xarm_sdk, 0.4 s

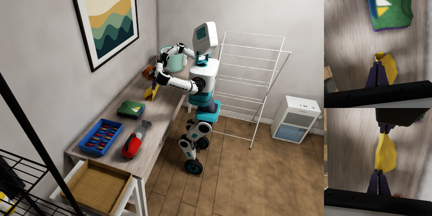R 450 11 157, 22 2 -97, 97 0 22, 4. L 450 150 157, 23 -2 -97, 97 1 23, 3. Base. Camera -154 1512 1111, 28 -73 -62, -93 -36 0
right.set_servo_cartesian([450.2, 10.8, 156.9, 167.1, -1.3, 90.4])
right.set_gripper_position(26)
left.set_servo_cartesian([449.9, 150.4, 156.6, 166.5, 1.2, 90.3])
left.set_gripper_position(21)
base.move(0.0, 0.0, 0.0)

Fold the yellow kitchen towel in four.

right.set_servo_cartesian([416.0, 10.2, 130.3, 168.0, -0.9, 90.3])
right.set_gripper_position(0)
left.set_servo_cartesian([415.6, 150.1, 131.1, 168.5, 0.9, 90.4])
left.set_gripper_position(40)
base.move(-0.1, 0.0, 0.0)
